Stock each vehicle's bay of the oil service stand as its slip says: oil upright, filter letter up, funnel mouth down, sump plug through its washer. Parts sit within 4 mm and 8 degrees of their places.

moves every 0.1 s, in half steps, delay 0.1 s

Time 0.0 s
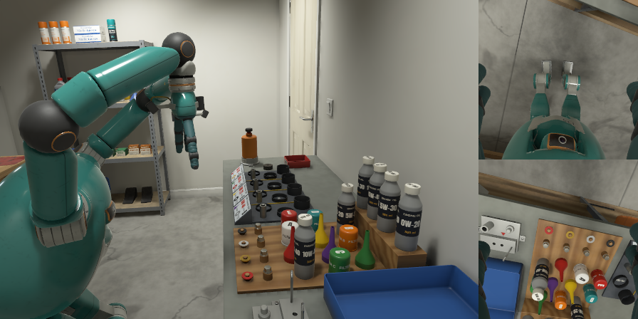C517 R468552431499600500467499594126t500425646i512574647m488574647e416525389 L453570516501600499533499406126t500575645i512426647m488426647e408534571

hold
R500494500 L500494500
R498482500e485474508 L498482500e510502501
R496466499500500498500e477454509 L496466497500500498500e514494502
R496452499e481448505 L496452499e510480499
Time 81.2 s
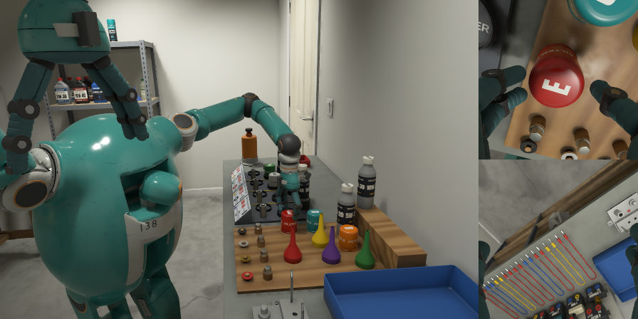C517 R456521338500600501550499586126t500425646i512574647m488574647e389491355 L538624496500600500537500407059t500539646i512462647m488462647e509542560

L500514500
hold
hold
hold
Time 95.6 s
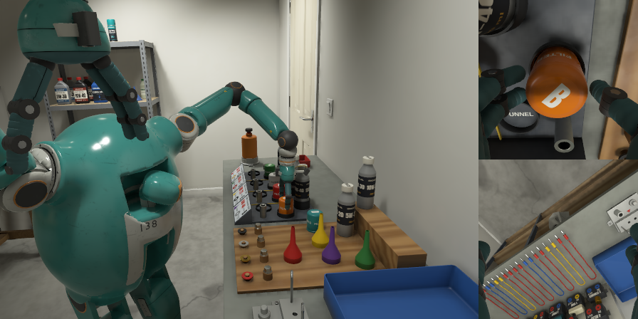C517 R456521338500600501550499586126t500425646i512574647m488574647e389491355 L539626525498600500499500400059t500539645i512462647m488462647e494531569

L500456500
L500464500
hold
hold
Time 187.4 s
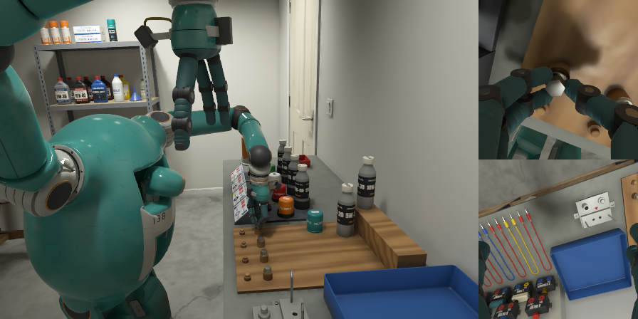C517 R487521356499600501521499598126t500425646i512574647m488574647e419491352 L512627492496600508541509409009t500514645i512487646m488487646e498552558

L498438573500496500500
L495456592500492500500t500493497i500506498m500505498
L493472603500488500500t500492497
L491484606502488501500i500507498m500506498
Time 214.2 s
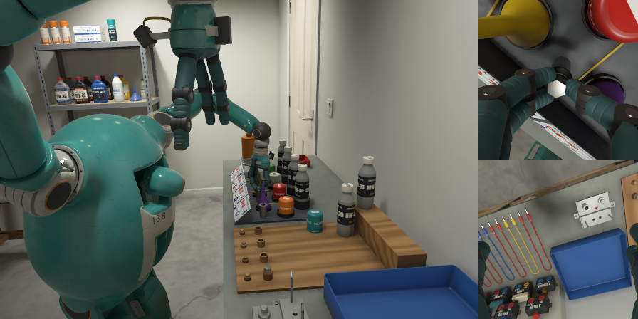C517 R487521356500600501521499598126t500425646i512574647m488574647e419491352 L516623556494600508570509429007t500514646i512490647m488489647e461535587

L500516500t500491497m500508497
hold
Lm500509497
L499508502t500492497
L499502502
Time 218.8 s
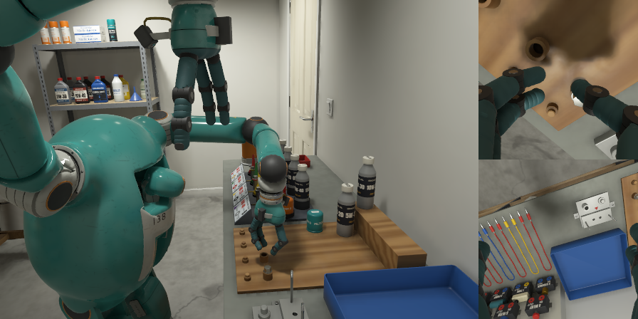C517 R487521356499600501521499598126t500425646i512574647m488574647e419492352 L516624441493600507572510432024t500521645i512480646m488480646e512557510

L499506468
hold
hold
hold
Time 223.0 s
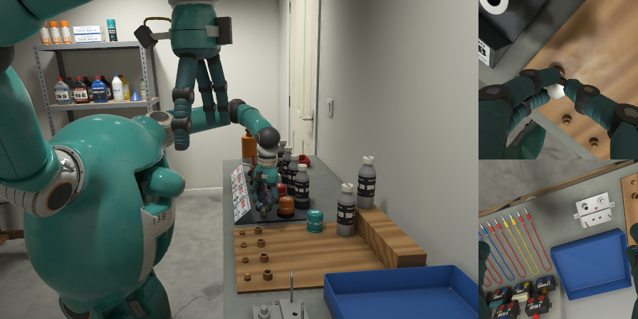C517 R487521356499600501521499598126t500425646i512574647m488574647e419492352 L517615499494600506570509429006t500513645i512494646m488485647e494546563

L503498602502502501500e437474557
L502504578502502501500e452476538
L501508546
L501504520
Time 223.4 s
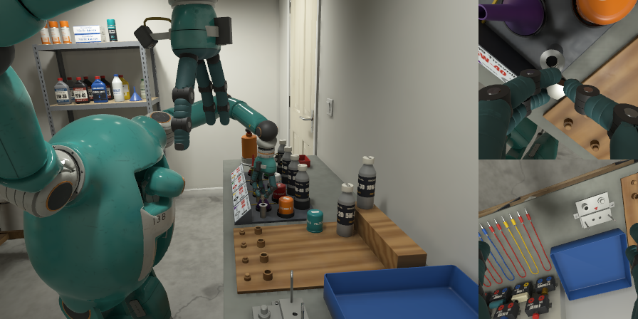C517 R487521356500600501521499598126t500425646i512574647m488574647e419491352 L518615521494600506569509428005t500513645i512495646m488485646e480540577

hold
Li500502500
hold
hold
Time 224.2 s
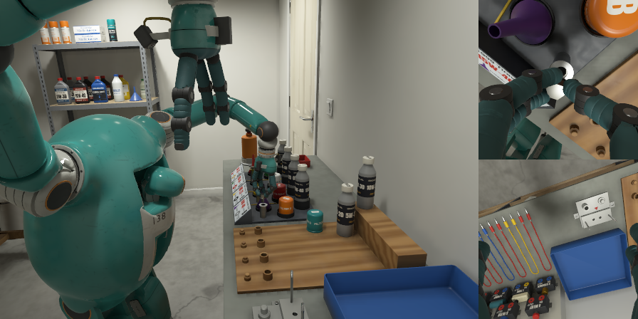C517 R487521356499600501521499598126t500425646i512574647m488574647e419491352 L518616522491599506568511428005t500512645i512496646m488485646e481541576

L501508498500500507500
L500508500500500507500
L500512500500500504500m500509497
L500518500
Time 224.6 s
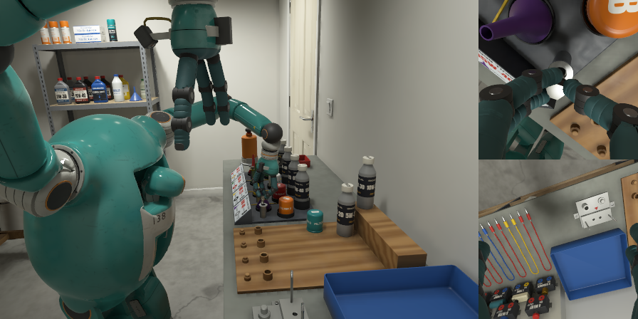C517 R487521356499600501521499598126t500425646i512574647m488574647e419491352 L519618522487599507567514428005t500512645i512496646m488485646e483542575

L500522500499500502500
L500522500
L498526499
L497530501i500503498m500508498
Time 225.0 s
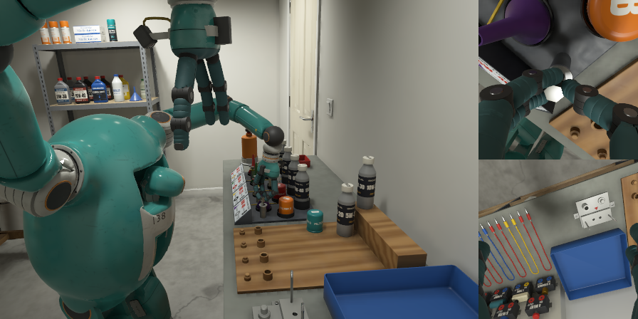C517 R487521356500600501521499598126t500425646i512574647m488574647e419491352 L519620522486599506567514428003t500511644i512496646m488484646e483544575

L496534500
L496536500t500498499i500500499m500506500
L493538500
L493540500
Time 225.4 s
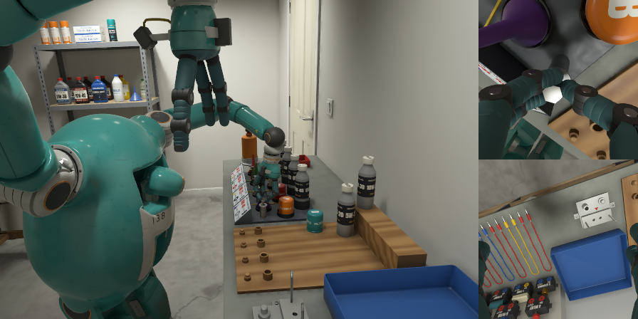C517 R487522356499600501521499598126t500425646i512574647m488574647e419491352 L520621522485599506567514428003t500510643i512496645m488483644e484544574

hold
Lt500497500
L500500500i500501501
L500492500i500502501m500502500
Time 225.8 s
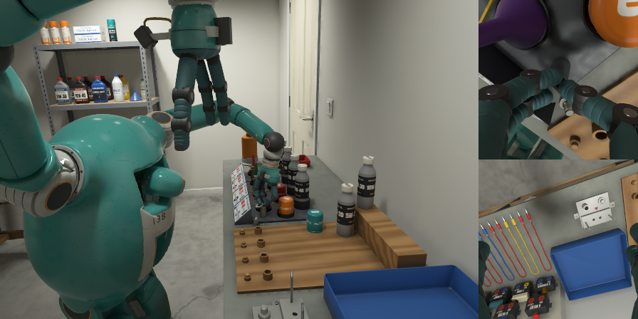C517 R487521356500600501521499598126t500425646i512574647m488574647e419491352 L519625522485599506567515428000t500509643i512496644m488488645e484546574

Lt500498499i500502500m500502499
Lt500497498i500503499m500503499
Lt500496499i500503499m500503499
Lt500502503i500499502m500499502
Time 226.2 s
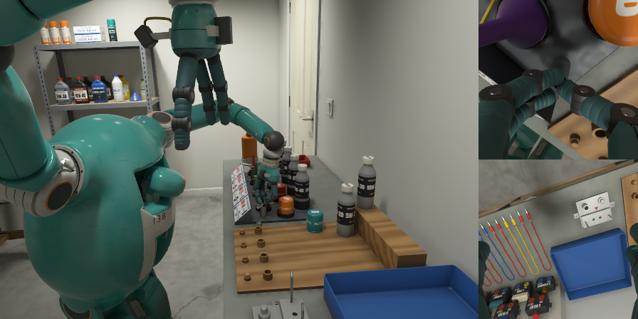C517 R487521356500600501521499598126t500425646i512574647m488574647e419491352 L519624522485599506567514427000t500507643i512497645m488491645e484546574

L500500500t500501503m500500502
Lt500499502m500501502
Lt500497500m500504500
Lm500505500
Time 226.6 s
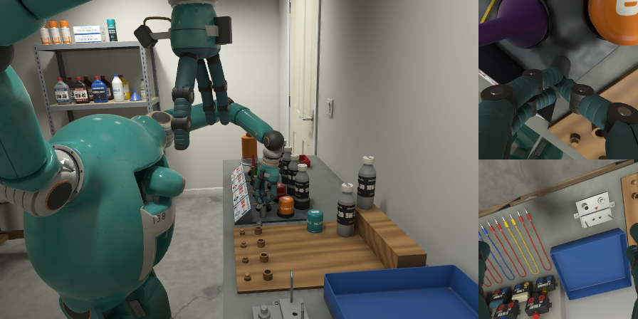C517 R487521356500600501521499598126t500425646i512574647m488574647e419491352 L519624522485599506567514428000t500508646i512496647m488491647e484545574

Lt500497499i500502499m500502499
Lt500495498i500504498m500502499
Lt500499499i500501499m500499499
Lt500508500i500492500m500493500
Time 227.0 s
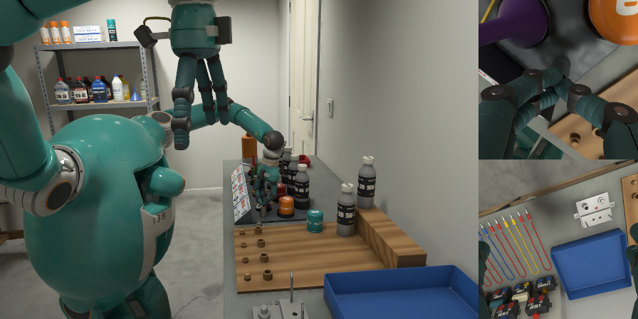C517 R487521356500600501521499598126t500425646i512574647m488574647e419491352 L519624522485599506567514428000t500505645i512496647m488494646e484545574

Lt500515500i500485500m500488500
Lt500514501i500485501m500488501
Li500490500
Lt500504500m500496500
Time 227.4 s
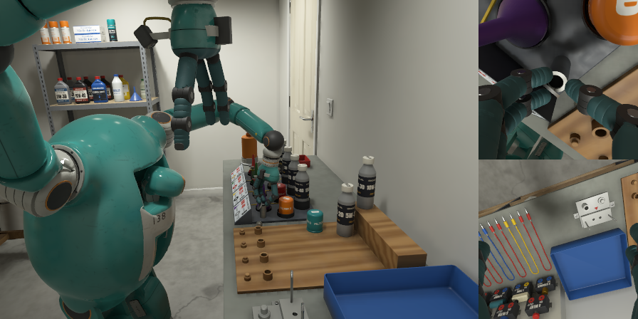C517 R487521356500600501521499598126t500425646i512574647m488574647e419491352 L519624522485599506567514428019t500519646i512483647m488482647e484545574

hold
hold
L500492500
L500480500
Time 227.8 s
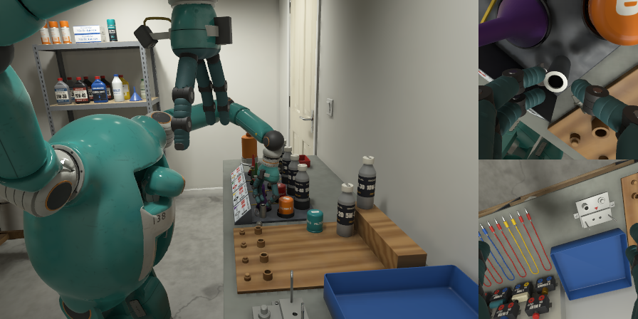C517 R487521356500600501521499598126t500425646i512574647m488574647e419491352 L519624522485599506567514427024t500521645i512480646m488480646e484545574

L500472500
L500472500
L500480500
hold
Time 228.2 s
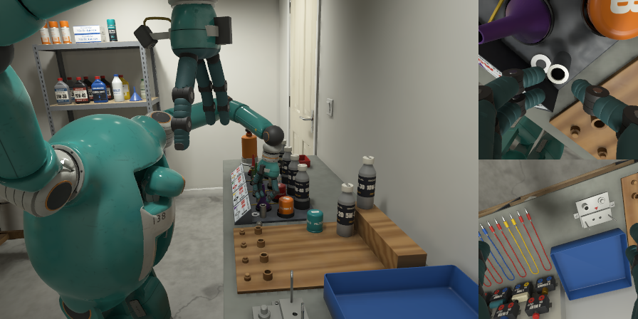C517 R487521356500600501521499598126t500425646i512574647m488574647e419491352 L519619522486599506567514427024t500521645i512480646m488480646e483543575

hold
hold
L500476500t500507500i500493500m500493500
L502448501t500516500i500484500m500484500
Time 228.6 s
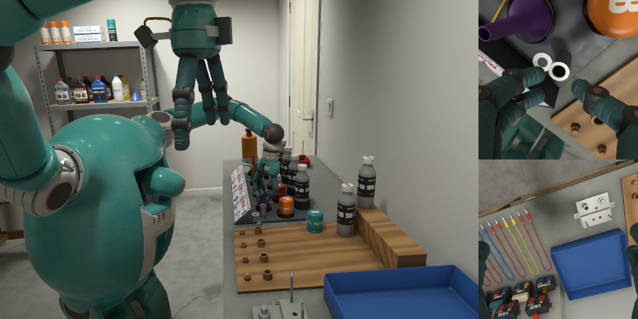C517 R487521356499600501521499598126t500425646i512574647m488574647e419491352 L519618522485599506567515427024t500522645i512480646m488480646e483543575

L504420505502500497500t500522500i500477500m500477500
L505406510503502495500t500525500i500474500m500474500
L509400523503502492500t500527500i500473500m500473500
L515404536504504491500t500527500i500473500m500476500
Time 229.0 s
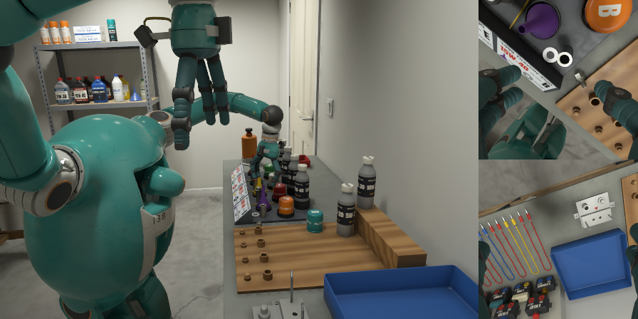C517 R487521356499600501521499598126t500425646i512574647m488574647e419491352 L520597524489599507567513427085t500552646i512449647m488449647e479536577

L523414553505504489500t500524499i500481500m500477499
L529422566506504487500t500514499i500486499
L533434578506504487500t500507499
L534442584506504487500t500502500i500496500
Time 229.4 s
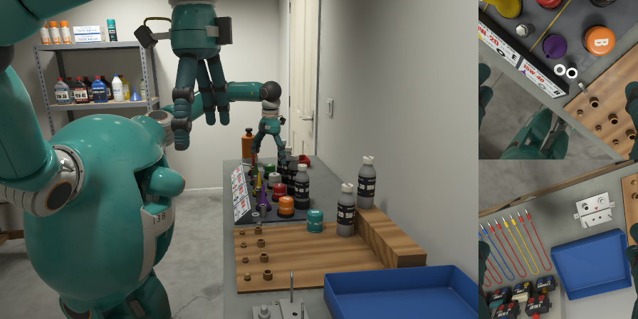C517 R487521356499600501521499598126t500425646i512574647m488574647e419491352 L526580538499599511566509425126t500575645i512427646m488427646e471530580

L536446585505504489500
L537448583505504489500
L537446586506504487500t500499500
L536446585506504487500
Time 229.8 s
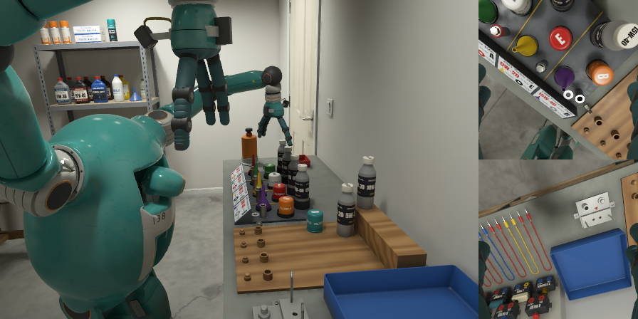C517 R487521356499600501521499598126t500425646i512574647m488574647e419491352 L533570553507599514564506424126t500576645i512426647m488426646e467529582

L536446585506504487500
L536448585504504486500
L533450581504504486500
L532452576506504487500
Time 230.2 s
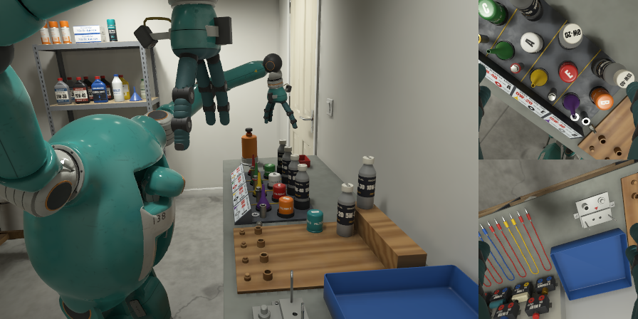C517 R487521356499600501521499598126t500425646i512574647m488574647e419491352 L540559572517597516562502422126t500575645i512426647m488426646e464527583

L526462560504502491500
L518474542504502493500
L509488523
L503496507501500498500
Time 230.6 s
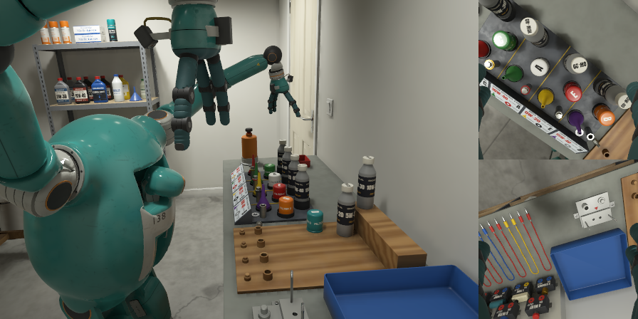C517 R487521356499600501521499598126t500425646i512574647m488574647e419491352 L545551584523596518561501421126t500575645i512426647m488426646e465527582

hold
hold
L493518481t500495500i500504500m500505500
L484536461500504500500t500488500i500512500m500513500
L481542456500518500500t500488500m500513500
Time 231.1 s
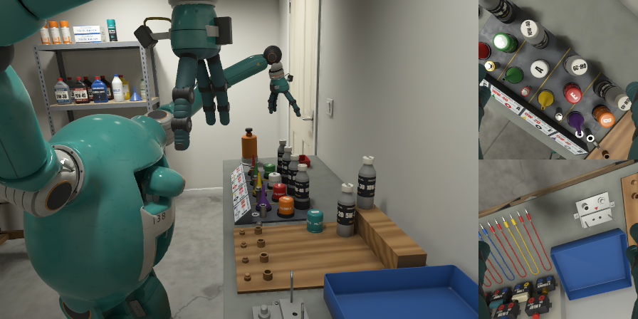C517 R487521356499600501521499598126t500425646i512574647m488574647e419491352 L545552582523595518561500421126t500573646i512427647m488428646e464527583

L479540458500532500500t500490500i500510499m500512500
L481540459500538500500t500493500i500510499m500512500
L481540459498538499500t500495500i500511500m500512500
L481540459498540499500t500495500i500512500m500512500
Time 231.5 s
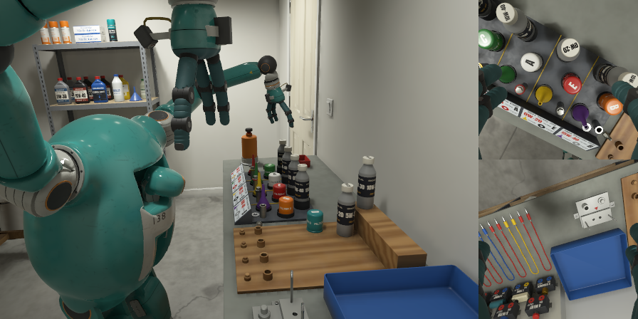C517 R487521356499600501521499598126t500425646i512574647m488574647e419491352 L541561573527595514545501411099t500559646i512442647m488444647e457526585

L481540459498540499500t500494500i500512500m500512500
L481540459500540500500t500492500i500512500m500512500
L482540462501538498500t500491500i500512500m500512500
L480540461498538499500t500491500i500512500m500512500
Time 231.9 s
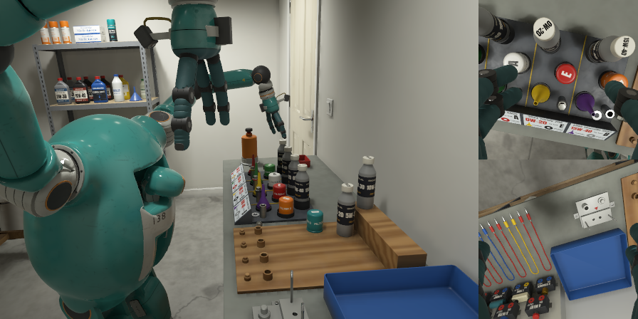C517 R487521356499600501521499598126t500425646i512574647m488574647e419491352 L537570564531595506517501401077t500552646i512456647m488459647e451525587

L481540459498538499500t500491500i500512500m500512500e482504505
L483540460498538499500t500491500i500511500m500505500
L484538459498540499500t500489500i500505500m500505500
L480540461500538500500t500488500i500505500
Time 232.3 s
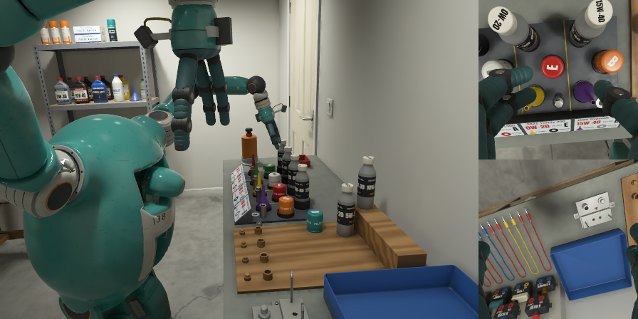C517 R487521356499600501521499598126t500425646i512574647m488574647e419492352 L533579555532595497489500401052t500541646i512470647m488472647e447525588

L481540459500538500500i500501500m500501500
L483540460498540499500t500497499i500505499m500504499
L483540460498540499500t500496500i500501500m500501500
L483538460498538499500t500496499i500502500m500502500
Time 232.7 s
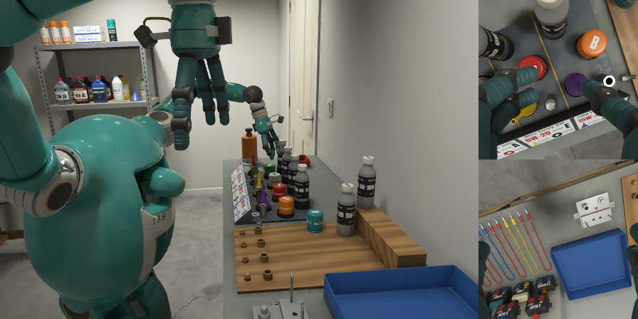C517 R487521356500600501521499598126t500425646i512574647m488574647e419492352 L529587546530594487460501408038t500530646i512474647m488474646e446526588

L481540459498538499500t500493498i500503499m500503499
L483540460498538499500t500498500i500499500m500499500
L483540460497538501500i500499500
L483540460499538502500m500498501
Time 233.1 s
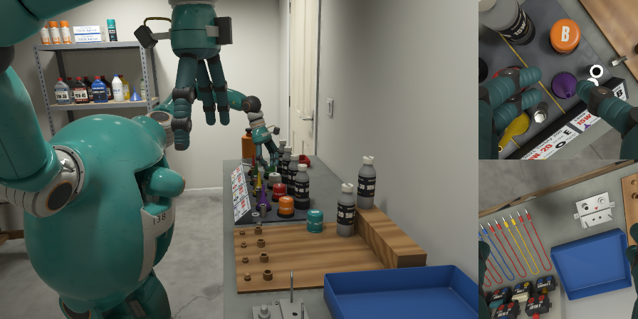C517 R487521356499600501521499598126t500425646i512574647m488574647e419492352 L525596537527594479436501423030t500525644i512477646m488477646e448526588

L482540458498538499500
L482538458498538499500
L483540460498540499500
L484540459497540501500
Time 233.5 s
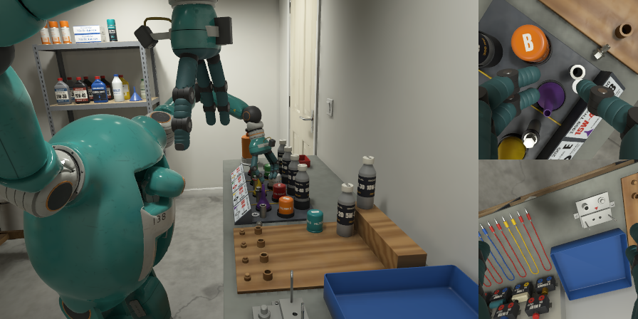C517 R487521356499600501521499598126t500425646i512574647m488574647e419492352 L522604528520594471417500444033t500526646i512476646m488475647e453528588

L482540458497538501500
L484540459498538499500
L483540460498538499500
L483540460499538502500
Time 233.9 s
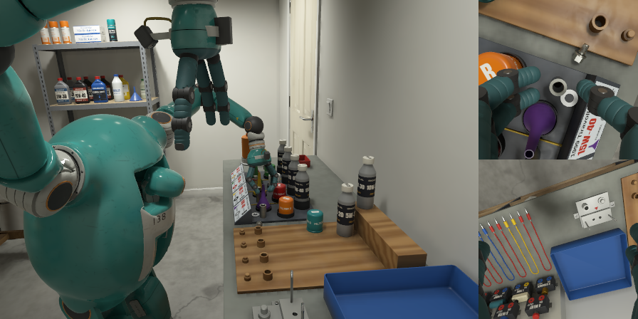C517 R487521356499600501521499598126t500425646i512574647m488574647e419492352 L518613519511593466404500471033t500526646i512476646m488475647e460532586

L482540458499536502500e542520487
L482540458498522499500e540520483
L484534461e530516486
L487526475
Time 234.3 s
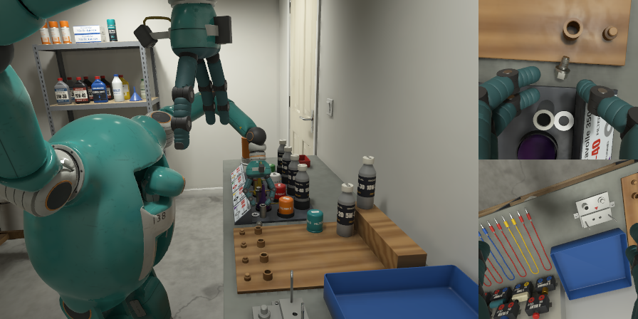C517 R487521356500600501521499598126t500425646i512574647m488574647e419492352 L514622509502593463400500494033t500526646i512476646m488475647e470538583

L498506492500500500500
L500496500
hold
hold
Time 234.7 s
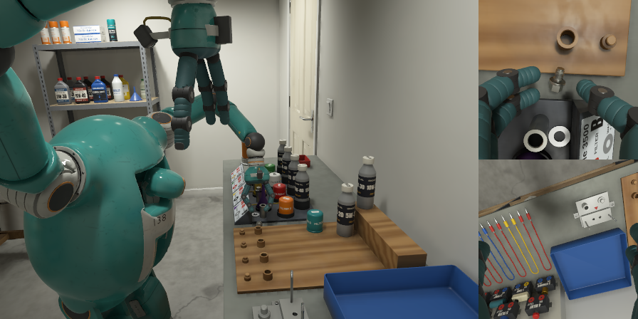C517 R487521356500600501521499598126t500425646i512574647m488574647e419492352 L513624507502593463400500494033t500526646i512476646m488475647e471538582

hold
L498516499
L497530498
L498542499
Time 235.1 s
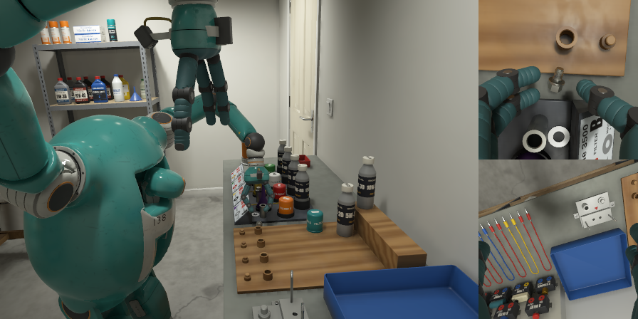C517 R487521356499600501521499598126t500425646i512574647m488574647e419492352 L513625507502593463400500494033t500526646i512476646m488475647e471539582

L500544500
L500540500
L500530500
L500522500
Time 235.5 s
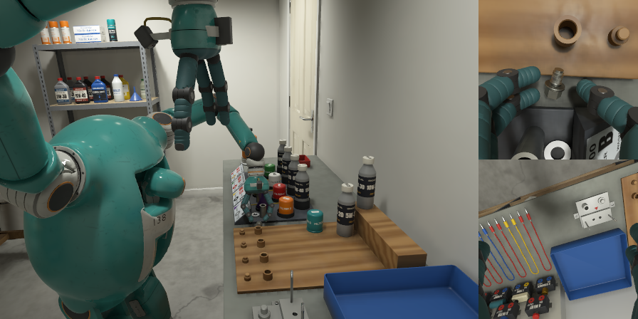C517 R487521356499600501521499598126t500425646i512574647m488574647e419492352 L512634507502593463400500494033t500526646i512476646m488475647e474543581

L499518502
L500512500
hold
Li500498501
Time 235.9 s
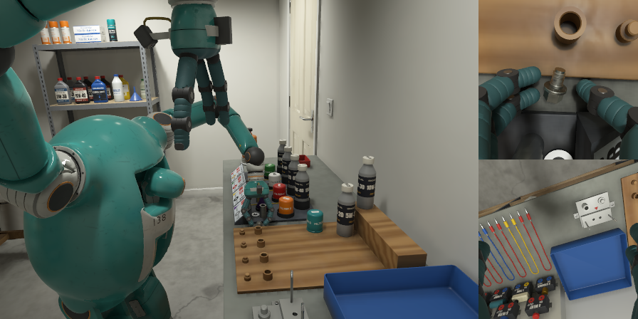C517 R487521356500600501521499598126t500425646i512574647m488574647e419492352 L512638507502593463400500494033t500526646i512476646m488475647e475544581

hold
Lt500496500i500502501m500505500
Lt500495500i500503501
Lt500495500m500506500
L497504501t500495500i500503501m500506500
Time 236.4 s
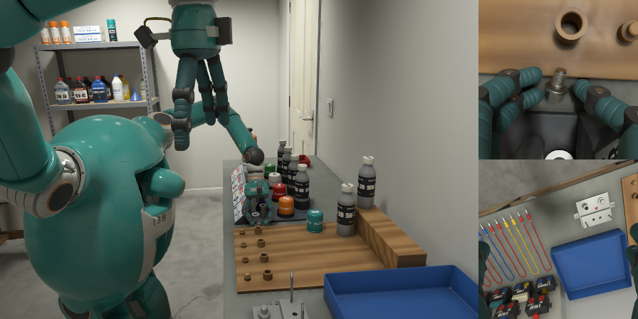C517 R487521356499600501521499598126t500425646i512574647m488574647e419492352 L513638507503593463400501494027t500522645i512477646m488479647e475544581

Lt500495500i500504501m500505500
Lt500495500m500506500
Lt500500499i500505500m500501500
Lt500501500i500506500
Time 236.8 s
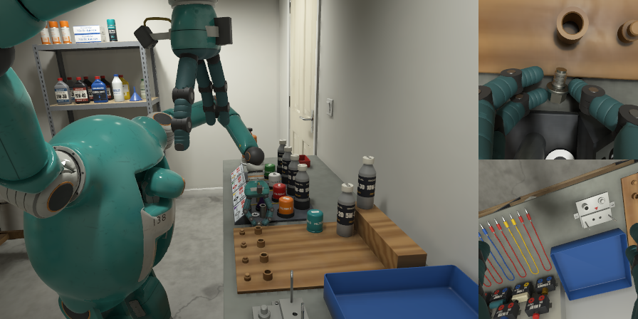C517 R487521356499600501521499598126t500425646i512574647m488574647e419492352 L513637507503593463400501494020t500518646i512478647m488483647e475544581

hold
hold
Li500506500
hold
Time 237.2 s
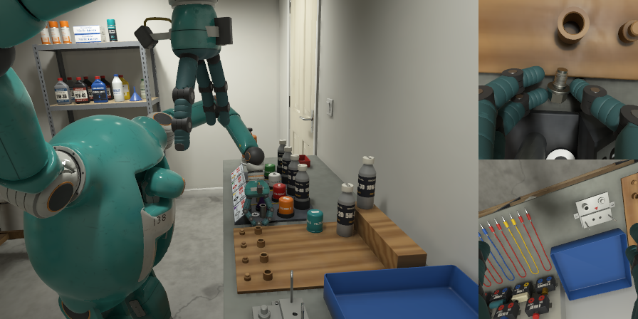C517 R487521356499600501521499598126t500425646i512574647m488574647e419492352 L513637507503593463400501494021t500520646i512479647m488483647e475544581

Li500507499
hold
Li500508499
hold
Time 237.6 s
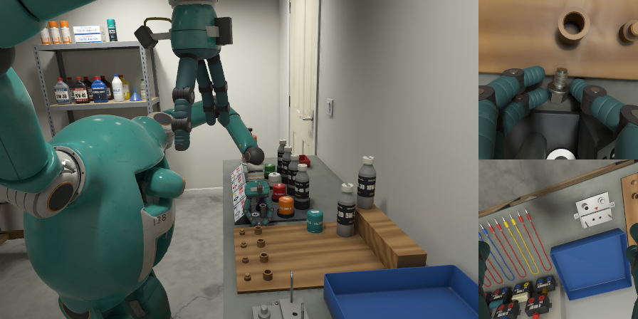C517 R487521356499600501521499598126t500425646i512574647m488574647e419492352 L513637507504593463400501494021t500519646i512480647m488483647e475544581

hold
hold
Li500508499
hold
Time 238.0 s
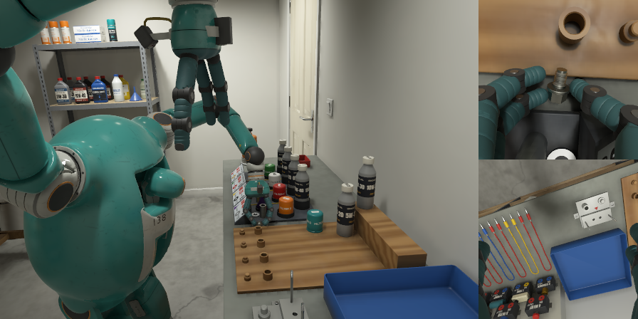C517 R487521356499600501521499598126t500425646i512574647m488574647e419492352 L513637507504593463400501494020t500519646i512480648m488483647e475544581

hold
Li500508499
Lt500496499i500506498m500504499
Lt500493498i500508497m500506498
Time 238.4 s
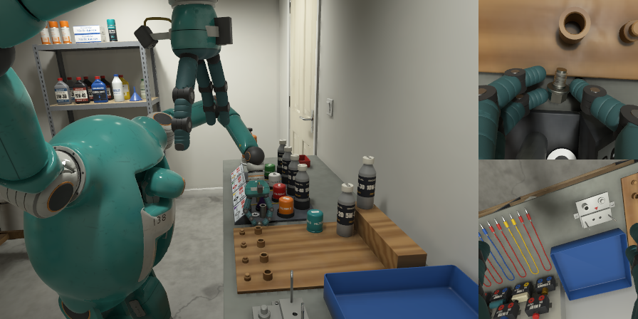C517 R487521356499600501521499598126t500425646i512574647m488574647e419492352 L513637507504593463400501494020t500519646i512481648m488483647e475544581

L492504497t500490496i500511496m500508497
L494486498t500492497i500508497m500508497
L498464499i500505499m500509497
L506448494504496500500t500496499i500502500
